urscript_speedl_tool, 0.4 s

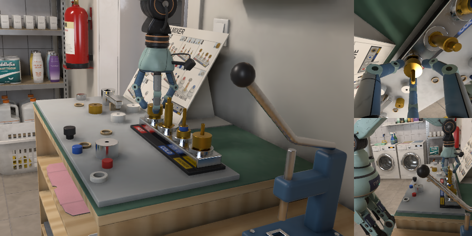R -44 244 935, 0 100 0, -80 0 -60, 43, tips 0 -30 146, 26 15 146, -25 15 146. Base. Camera 325, 1 28 96, 100 -5 0

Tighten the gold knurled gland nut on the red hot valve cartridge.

speedl(in_tool([0.000, 0.000, 0.000, 0.00, 0.00, -2.03]), a=5)
rq_move(172)
set_thumb([0.000, -0.003, 0.000])
set_index([0.003, 0.001, 0.000])
set_middle([-0.003, 0.002, 0.000])
set_base([0.000, 0.000, 0.000])
